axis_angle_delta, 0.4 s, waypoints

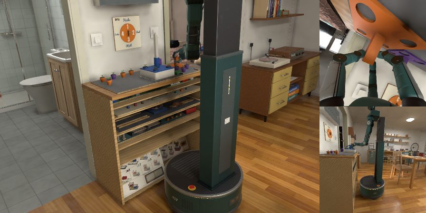R 560 -299 894, 88 -1 -47, 1 100 0, 28, tips 0 -30 153, 16 9 155, -16 9 155. Base. Camera -976 1150 1307, 72 -59 -37, -65 -76 -4

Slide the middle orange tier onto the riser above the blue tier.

position: -0.1 0.3 3.5; rotation: 0.53 -0.74 0.43 0.5; gripper: 1.3; thumb: 0.0 1.2 -0.5; index: -0.7 -0.4 -0.3; middle: 0.6 -0.4 -0.2
base: 0.0 0.0 0.0
